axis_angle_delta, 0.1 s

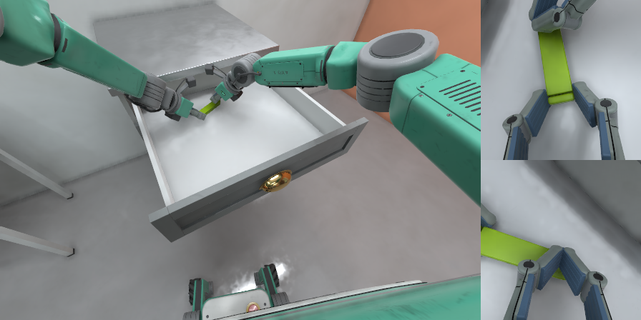R 748 -22 27, 50 48 -72, 77 -62 12, 0. L 683 42 16, 44 -47 -77, -72 -69 0, 28. Base. Camera 116 -13 466, 60 -10 -79, -17 -99 0

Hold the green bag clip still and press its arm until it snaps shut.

right position: 0.0 -0.1 -1.0; rotation: -0.88 0.48 -0.05 0.7; gripper: 0.0
left position: 0.0 0.0 0.0; rotation: 0.31 0.45 -0.84 0.2; gripper: 2.3
base: 0.0 0.0 0.0
